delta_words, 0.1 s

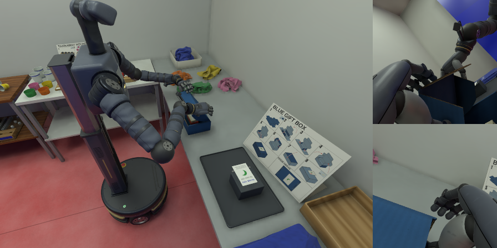R 93 708 907, 23 88 43, 91 -34 22, 51, tips 15 14 124, 21 79 125, 4 79 125, -13 80 122, -27 82 109. L -7 696 1092, 40 50 -77, -15 86 49, 70, tips 14 -8 125, 21 -93 126, 4 -92 125, -12 -87 122, -28 -89 109. Base. Camera 867, -1 66 75, 100 2 0

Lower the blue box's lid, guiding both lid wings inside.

R left 10 down 17 near 3 close 1t501501500m500500500r500500500l500500500 L left 21 down 11 away 1 tipaway 13 cw 4 tipleft 5 close 6t501498500i500505500m500502500r500500500l500500500
